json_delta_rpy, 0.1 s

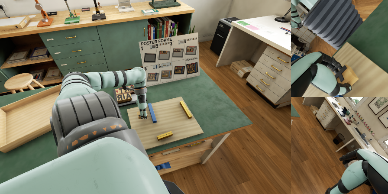R 414 -224 1061, 0 0 -100, 100 0 0, 81, tips 13 -10 103, 18 89 104, 3 90 105. L 227 476 869, -1 -1 -100, 23 97 -1, 32, tips 13 -17 104, 18 -61 105, 3 -61 106. Base. Head 61 46. Camera 49 72 1475, 30 61 -73, 88 -48 -3

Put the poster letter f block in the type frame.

{"left": {"position": {"x": 4.6, "y": 15.9, "z": 0.6}, "rotation": {"roll": -0.1, "pitch": -0.1, "yaw": 7.9}, "grip": 0.21}}
